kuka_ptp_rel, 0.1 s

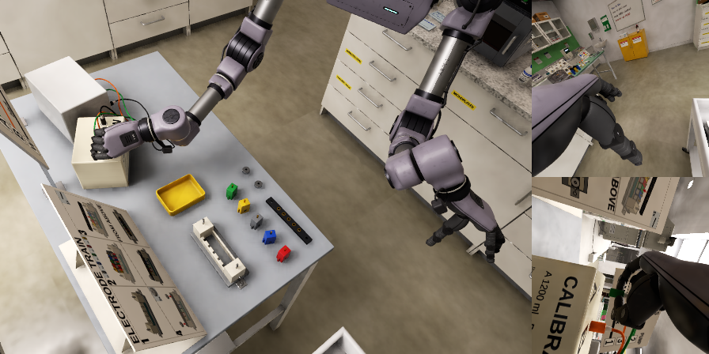R joints 23 9 50 -82 -38 34, 631 -476 166, 12 -91 -40, 98 5 18, 3, tips 16 32 108, 22 55 110, 5 45 64, -12 43 57, -28 40 51. L joints 28 3 94 -48 -109 83, 513 424 324, 21 20 -96, 22 -96 -15, 96, tips 15 12 123, 26 -105 124, 5 -106 125, -16 -106 122, -40 -102 103. Torso joints 655. Base. Camera 1057 148 1012, -56 -18 -81, -47 87 13

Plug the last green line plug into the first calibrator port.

R: PTP_REL {A1 0.15, A2 0.01, A3 -0.86, A4 -0.78, A5 0.16, A6 0.73}
R: GRIP(0.0)
